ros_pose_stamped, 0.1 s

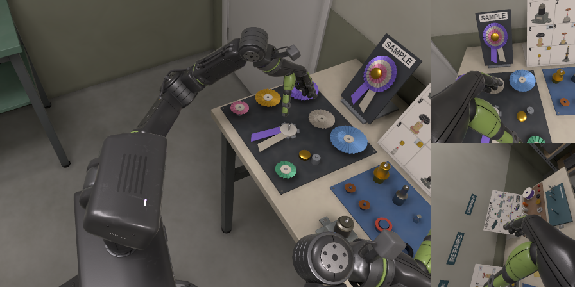R 511 -245 420, 95 31 -5, 28 -91 -31, 96, tips 15 -12 123, 21 106 124, 4 106 125, -13 107 122, -28 104 102. L 519 307 193, 13 -46 -88, -88 -47 11, 96, tips 15 12 123, 21 -106 124, 4 -106 125, -13 -107 122, -28 -104 102. Base. Camera 100 -394 965, 17 62 -77, 96 -27 -1
right_pose: {position: {x: 0.5106, y: -0.2446, z: 0.4202}, orientation: {x: -0.726, y: 0.000, z: -0.653, w: 0.214}}
right_gripper: {position: 0.0960}
right_thumb: {thumb_x: 0.0149, thumb_y: -0.0120, thumb_z: 0.1231}
right_index: {index_x: 0.0211, index_y: 0.1056, index_z: 0.1242}
right_middle: {middle_x: 0.0039, middle_y: 0.1063, middle_z: 0.1253}
right_ring: {ring_x: -0.0126, ring_y: 0.1067, ring_z: 0.1216}
right_little: {little_x: -0.0282, little_y: 0.1043, little_z: 0.1022}
left_pose: {position: {x: 0.5190, y: 0.3074, z: 0.1933}, orientation: {x: 0.839, y: -0.486, z: 0.176, w: 0.170}}
left_gripper: {position: 0.0960}
left_thumb: {thumb_x: 0.0150, thumb_y: 0.0120, thumb_z: 0.1231}
left_index: {index_x: 0.0211, index_y: -0.1056, index_z: 0.1242}
left_middle: {middle_x: 0.0040, middle_y: -0.1062, middle_z: 0.1253}
left_ring: {ring_x: -0.0125, ring_y: -0.1069, ring_z: 0.1215}
left_little: {little_x: -0.0281, little_y: -0.1044, little_z: 0.1022}
base: {forward: 0.0000, left: 0.0000, turn_left: 0.000}

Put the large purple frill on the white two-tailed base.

right_pose: {position: {x: 0.5108, y: -0.2447, z: 0.4201}, orientation: {x: -0.726, y: 0.000, z: -0.653, w: 0.215}}
left_pose: {position: {x: 0.5240, y: 0.3191, z: 0.1791}, orientation: {x: 0.864, y: -0.474, z: 0.123, w: 0.120}}
base: {forward: -0.0002, left: -0.0001, turn_left: 0.000}
